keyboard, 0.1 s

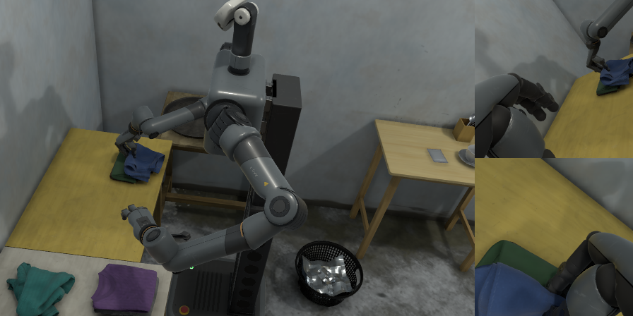R -306 1313 1482, 21 98 -3, -96 21 17, 5, tips 10 28 124, 23 47 124, 6 51 127, -13 49 122. L -165 1109 925, -22 91 36, 48 42 -77, 80, tips 17 2 123, 28 -95 125, 6 -95 125, -17 -95 121. Base. Camera 1384, 8 65 76, 99 -12 0

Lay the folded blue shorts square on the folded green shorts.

R> a2 x5 L> x1
